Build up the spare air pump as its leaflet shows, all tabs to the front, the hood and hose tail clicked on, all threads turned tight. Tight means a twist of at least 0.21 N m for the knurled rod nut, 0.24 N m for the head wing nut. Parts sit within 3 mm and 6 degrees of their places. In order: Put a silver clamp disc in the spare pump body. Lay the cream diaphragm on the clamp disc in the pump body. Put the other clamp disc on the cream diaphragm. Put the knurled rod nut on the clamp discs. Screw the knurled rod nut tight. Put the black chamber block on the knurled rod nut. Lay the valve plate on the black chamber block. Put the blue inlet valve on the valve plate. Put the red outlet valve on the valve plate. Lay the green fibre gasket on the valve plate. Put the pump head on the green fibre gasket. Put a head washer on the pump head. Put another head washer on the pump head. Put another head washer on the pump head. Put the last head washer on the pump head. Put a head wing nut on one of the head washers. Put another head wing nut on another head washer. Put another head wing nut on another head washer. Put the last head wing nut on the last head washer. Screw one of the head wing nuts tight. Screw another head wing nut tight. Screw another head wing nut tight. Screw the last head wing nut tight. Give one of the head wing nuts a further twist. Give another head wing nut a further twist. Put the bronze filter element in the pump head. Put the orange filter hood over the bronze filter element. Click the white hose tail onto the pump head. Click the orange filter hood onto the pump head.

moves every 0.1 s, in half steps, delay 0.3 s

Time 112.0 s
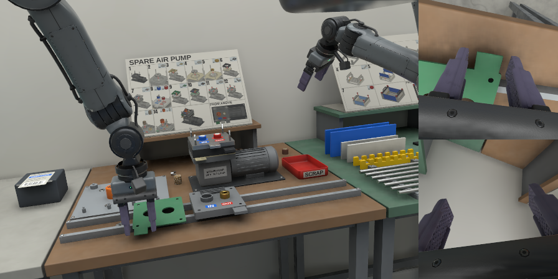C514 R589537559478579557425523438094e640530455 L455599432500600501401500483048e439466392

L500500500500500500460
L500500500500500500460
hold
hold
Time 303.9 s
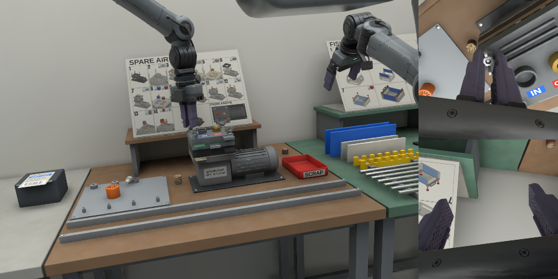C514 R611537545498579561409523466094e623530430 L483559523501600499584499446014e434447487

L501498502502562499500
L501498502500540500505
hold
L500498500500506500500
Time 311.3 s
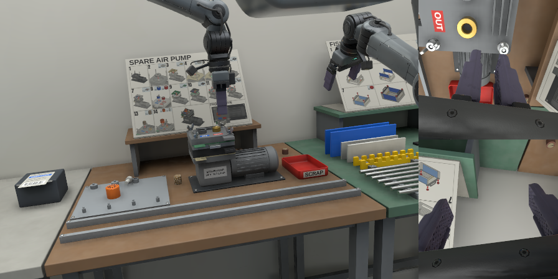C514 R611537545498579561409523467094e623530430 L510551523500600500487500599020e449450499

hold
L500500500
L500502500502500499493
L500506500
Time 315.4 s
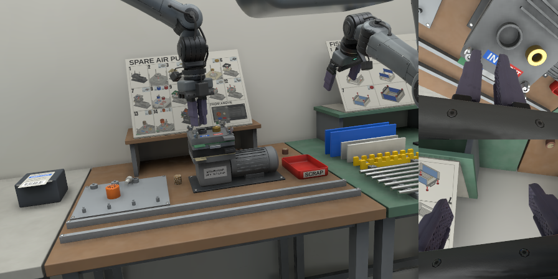C514 R610537545497579561409523466094e623530430 L490554501500600501583500556020e431445483

hold
L501504502501498502493
L501512502
L500514500500508500500
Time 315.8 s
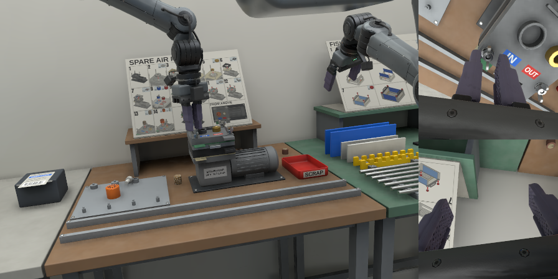C514 R611537545498579561409523466094e623531430 L488556497500600501582500557020e427449478

L500512500500522500500
L500508500500548500500e505494506
L501502502500574500500e498496501
L501500502500588500500e492508494
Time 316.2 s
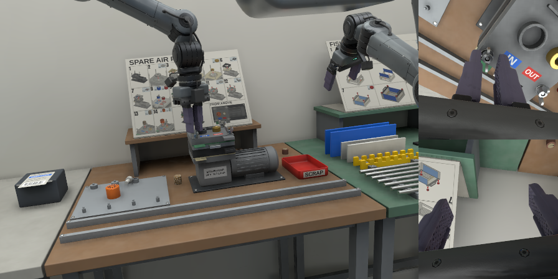C514 R611537545498579561409523466094e623531430 L488557497499600501582500557020e427450478

L501500502500590500500
L501500502500590500500
L501498502500592500500
L501498502499592498500
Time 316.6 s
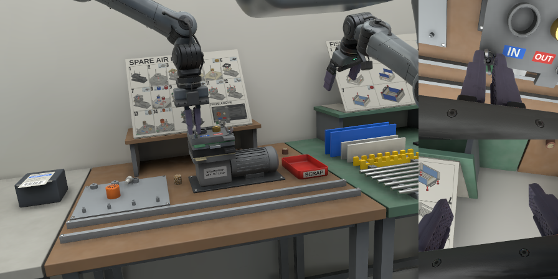C514 R611537545498579561409523466094e623531430 L488559497500600501600500509013e427451478

L501498502499590498497e496508493
L503498500502578499500
L503498500502560499500
L503500500500536500504
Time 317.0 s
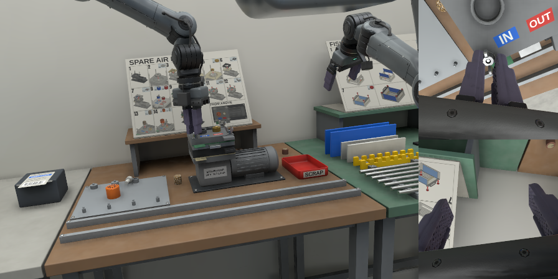C514 R611537545498579561409523466094e623531430 L488559497500600500583500444015e428450479

hold
hold
hold
hold
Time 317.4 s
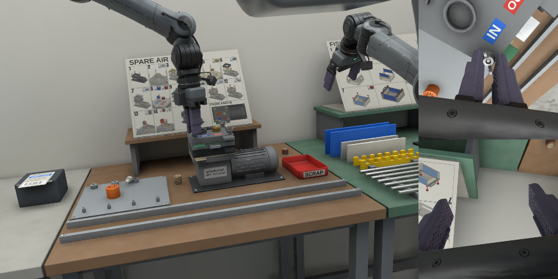C514 R611537545498579561409523466094e623530430 L488559497501600500552500415016e427451478

L503498500499492498525
L501496502499480498500
L498488501502474499500
L494478505502470499500
L476478518503474497500
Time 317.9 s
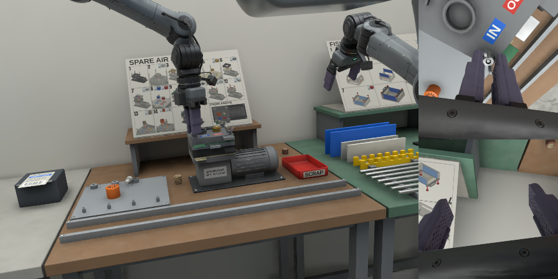C514 R611537545498579561409523466094e623530430 L488559497501600500552500415016e427451478

L458484534506482498500e474484464
Re498506504 L440506546507486496500e475492458
L431534551506486495500
L435562547506486495500
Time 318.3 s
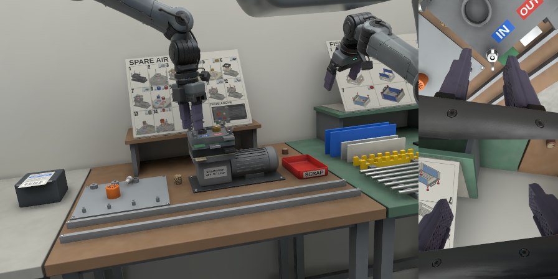C514 R611537545498579561409523466094e623530430 L486555499502600502570500429041e424450474

L446580541507488496500
L461592531506490498500
L474596522503492497500
L493588511503496497500e513554510
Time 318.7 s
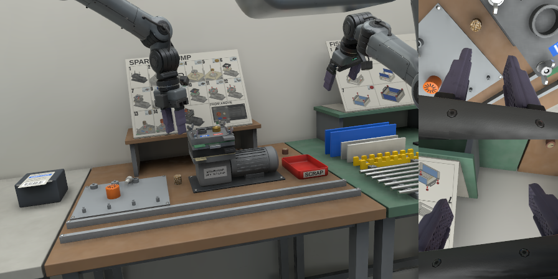C514 R611537545498579561409523466094e623531430 L472562510505600507578501437041e420452467

L510570499504498499500e515550508
L516546494503498500500
L517524496
L510510497
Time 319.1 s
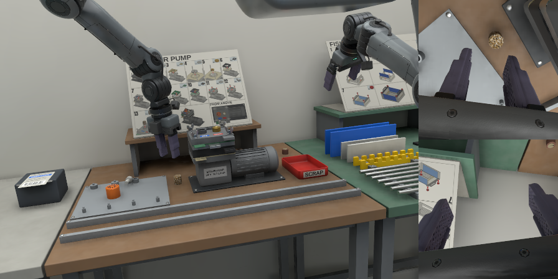C514 R611537545498579561409523467094e623531430 L465579515506599509581501442041e422462468

hold
hold
hold
L501516502499500498500
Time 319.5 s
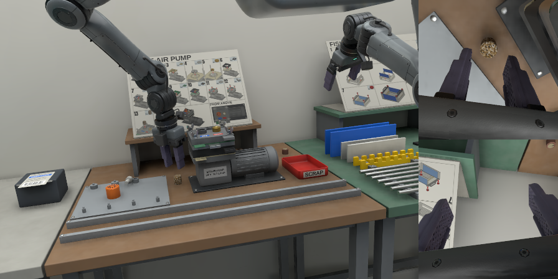C514 R611537545498579561409523466094e623531430 L469588514506599511582501443041e424467470

L503534503
L504546502
L504546502499502498500
L501534502
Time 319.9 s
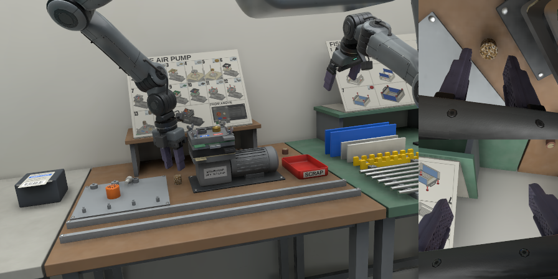C514 R611537545498579561409523466094e623531430 L469590514507599511582501443041e425468471

L500520503500500500500
hold
hold
L500500500
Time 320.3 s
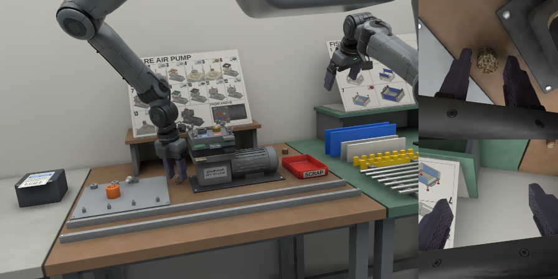C514 R611537545498579561409523466094e623531430 L469599515508599510582499442041e428473473

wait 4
L502502499
hold
hold
hold
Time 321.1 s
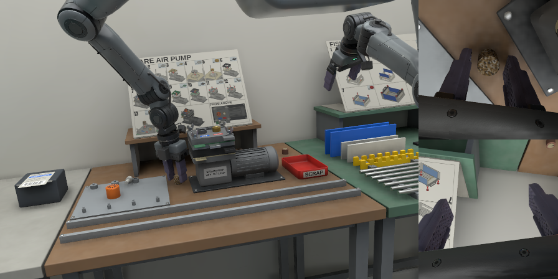C514 R611537545498579561409523466094e623531430 L469600515507599510582500442041e429474473

L500500500500500500480
hold
hold
hold
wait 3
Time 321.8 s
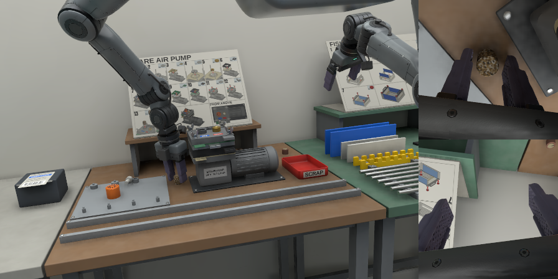C514 R611537545498579561409523466094e623531430 L469600515507599510582500442031e429474474

L500500500500500500496
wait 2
L500494500
L499486498
L493468501
L484452503
L478438505
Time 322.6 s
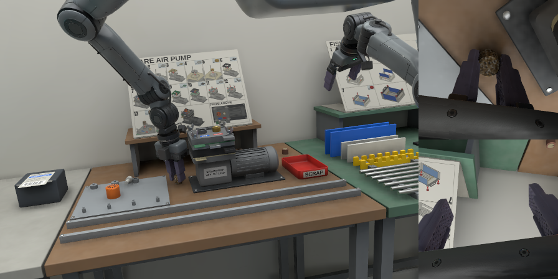C514 R611537545498579561409523466094e623531430 L470599515507599510582500442024e429474473

L480428507
L493416504
L507406502e479446481
L521402497
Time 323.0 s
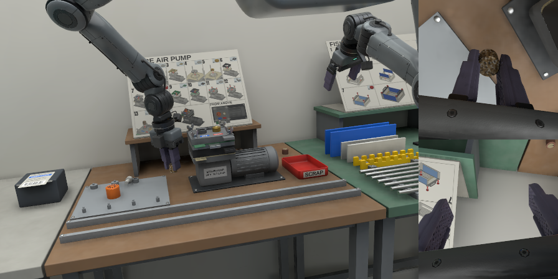C514 R611537545498579561409523466094e623531430 L466588515507599510582500442024e424468470

L535402494
L550410491
L562420489
L576442488
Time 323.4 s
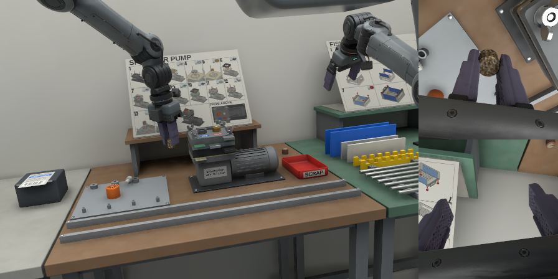C514 R611537545498579561409523466094e623531430 L468570515507599510582500442024e420457465

L581466486
L569492488e532500549
L550512491e527506540
L526518496
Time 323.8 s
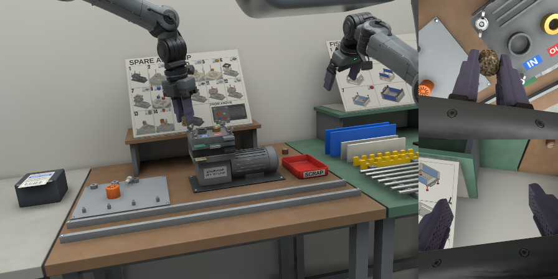C514 R611537545498579561409523466094e623531430 L483551513507599510582500442024e421451469

L507516499
L500508500
hold
hold
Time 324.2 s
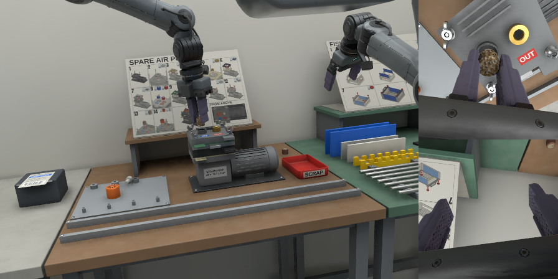C514 R611537545498579561409523466094e623531430 L492553511507599510582500442024e426452477

L500504500
L500510500
L502512499
L500512500
L498514501503500500500
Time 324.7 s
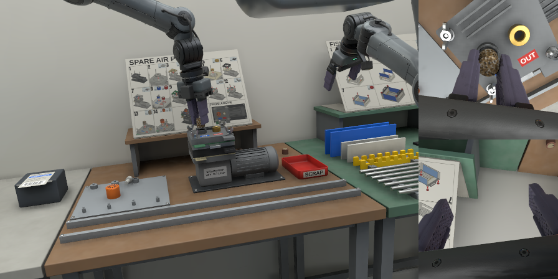C514 R611537545498579561409523466094e623531430 L492555511507599510582500442024e427453477

L500514500
L502510499500500500500
L500506500
L500504500
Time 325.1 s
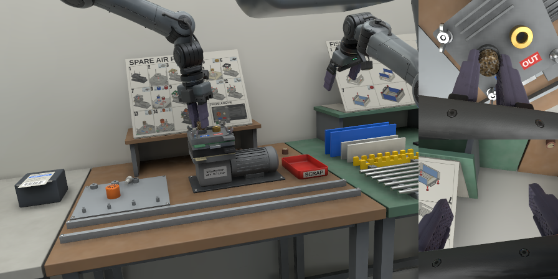C514 R611537545498579561409523466094e623531430 L492557511507599511582500442024e427455477

hold
hold
L500504500500500500510
hold
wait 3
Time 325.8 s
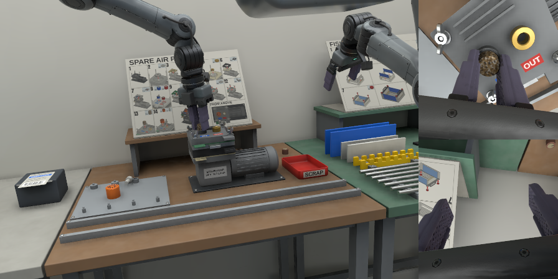C514 R611537545498579561409523466094e623531430 L492559511507599510582500442024e427456478

hold
hold
hold
hold
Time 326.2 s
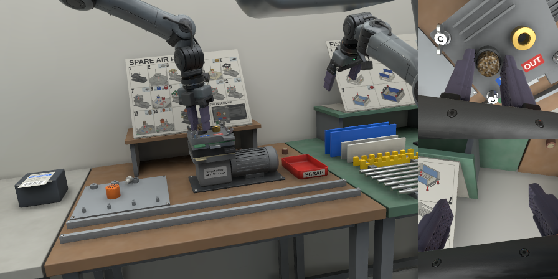C514 R611537545498579561409523466094e623531430 L492559511507599510582500442034e427456478

L497490500500500500523
L493480498
L474470494498500501500
L448468489496498501500
L419478482494498502500
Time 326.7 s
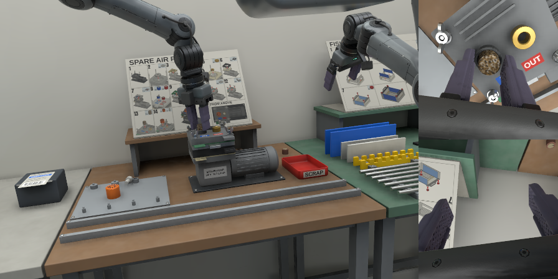C514 R611537545498579561409523466094e623531430 L492558511507599511582500442034e427456477

L400492478495498504500e457482421
L390506476495498504500e460488416
L387516476e468498414
L389524474497498503500
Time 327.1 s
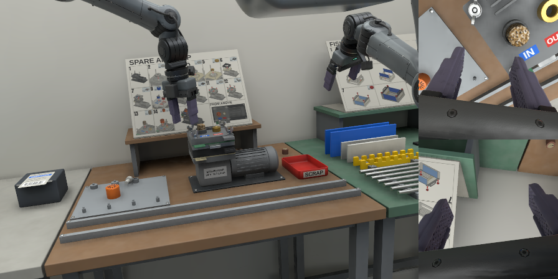C514 R611537545498579561409523466094e623531430 L481553509506599508582500443057e421452468

L390532476495498504500
L395542479
L400552478497498503500
L408564479495498504500
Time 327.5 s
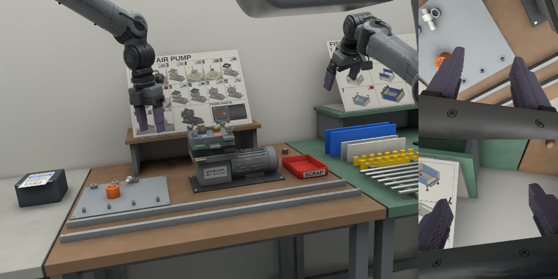C514 R611537545498579561409523466094e623531430 L453556502503600505583500444057e413450449

L419576482
L436584486497498503500
L451584489497498503500
L472568495
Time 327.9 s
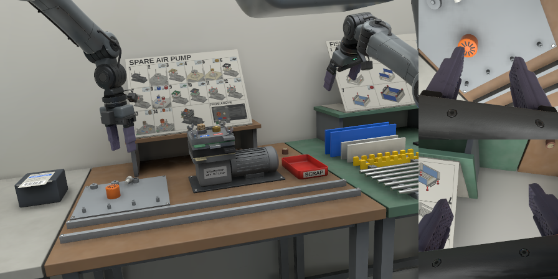C514 R611537545498579561409523466094e623530430 L432569498502600502584500445057e412453441

L485546497500500503500
L493522498
L498506501500500500500
L500500500
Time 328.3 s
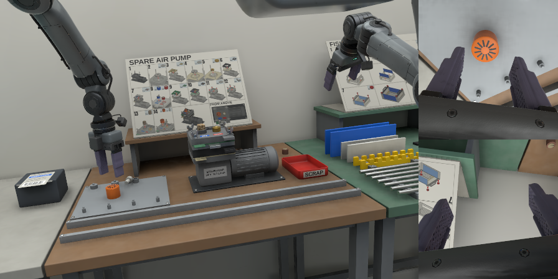C514 R611537545498579561409523466094e623530430 L423584496501600500584500446057e413459446

hold
L503502500
L500516500
L498530501
